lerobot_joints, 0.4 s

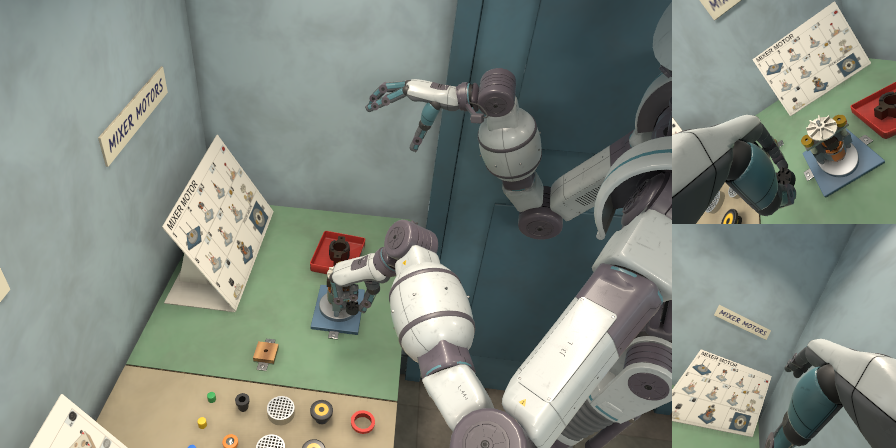R joints 39 6 -23 135 0 -89 24, 627 -8 423, 54 21 -81, 82 9 57, 119, tips 21 -14 152, 30 130 154, 6 130 154. L joints 28 60 -34 129 25 -87 72, 542 321 139, 0 -1 -100, -92 -39 0, 12, tips 21 -34 153, 24 -79 155, 9 -55 79. Torso joints 556. Base. Camera 86 1158 1156, 40 -66 -63, -85 -52 1
{"right_j1.pos": 38.7, "right_j2.pos": 5.5, "right_j3.pos": -22.9, "right_j4.pos": 134.7, "right_j5.pos": 0.3, "right_j6.pos": -88.6, "right_j7.pos": 23.6, "right_grip.pos": 100, "right_thumb_x.pos": 21.3, "right_thumb_y.pos": -13.6, "right_thumb_z.pos": 151.9, "right_index_x.pos": 29.9, "right_index_y.pos": 129.8, "right_index_z.pos": 153.5, "right_middle_x.pos": 5.8, "right_middle_y.pos": 130.4, "right_middle_z.pos": 154.5, "left_j1.pos": 27.9, "left_j2.pos": 60.1, "left_j3.pos": -33.8, "left_j4.pos": 129.2, "left_j5.pos": 24.8, "left_j6.pos": -86.6, "left_j7.pos": 72.0, "left_grip.pos": 10, "left_thumb_x.pos": 21.5, "left_thumb_y.pos": -34.4, "left_thumb_z.pos": 152.9, "left_index_x.pos": 23.9, "left_index_y.pos": -78.9, "left_index_z.pos": 154.6, "left_middle_x.pos": 9.0, "left_middle_y.pos": -55.1, "left_middle_z.pos": 79.0, "t1.pos": 556.0, "forward.pos": 0.0, "left.pos": 0.0, "turn_left.pos": 0.0}

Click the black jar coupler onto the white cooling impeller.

{"right_j1.pos": 38.4, "right_j2.pos": 5.6, "right_j3.pos": -22.9, "right_j4.pos": 134.7, "right_j5.pos": 0.4, "right_j6.pos": -88.3, "right_j7.pos": 23.7, "right_grip.pos": 100, "right_thumb_x.pos": 21.3, "right_thumb_y.pos": -13.5, "right_thumb_z.pos": 151.9, "right_index_x.pos": 30.0, "right_index_y.pos": 129.5, "right_index_z.pos": 153.6, "right_middle_x.pos": 5.7, "right_middle_y.pos": 130.2, "right_middle_z.pos": 154.5, "left_j1.pos": 40.3, "left_j2.pos": 49.0, "left_j3.pos": -38.3, "left_j4.pos": 123.8, "left_j5.pos": 24.4, "left_j6.pos": -96.0, "left_j7.pos": 67.9, "left_grip.pos": 0, "left_thumb_x.pos": 22.7, "left_thumb_y.pos": -46.1, "left_thumb_z.pos": 150.0, "left_index_x.pos": 25.5, "left_index_y.pos": -67.2, "left_index_z.pos": 151.5, "left_middle_x.pos": 9.0, "left_middle_y.pos": -55.2, "left_middle_z.pos": 78.8, "t1.pos": 557.1, "forward.pos": 0.1, "left.pos": 0.0, "turn_left.pos": 0.0}
